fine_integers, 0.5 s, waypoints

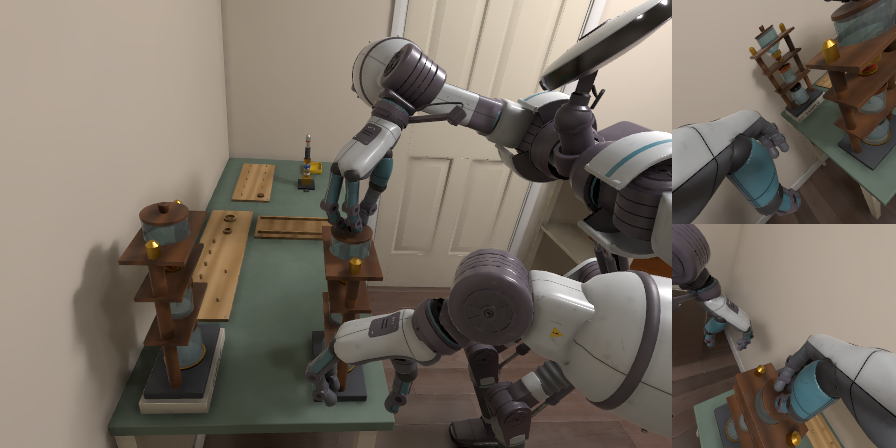R 643 240 352, 0 0 -100, 81 59 0, 8, tips 21 45 153, 34 68 154, 9 78 155. L 645 470 196, 1 1 -100, -97 25 0, 66, tips 21 -15 154, 34 -101 155, 9 -101 154. Base. Camera 745 845 679, -10 -87 -49, -99 7 8
64293,24033,35206,14196,28002,-27,790,2087,4471,15288,3355,6803,15399,866,7800,15460,64531,47001,19585,-19163,24788,30,6566,2144,-1513,15352,3394,-10130,15475,919,-10109,15442,0,0,0

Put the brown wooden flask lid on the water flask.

60967,23090,41050,14195,28000,-22,2663,2174,3426,15367,3354,8200,15495,869,8428,15481,64523,47001,19597,-19162,24786,30,6613,2129,-1459,15351,3392,-10148,15477,910,-10139,15439,11,2,1
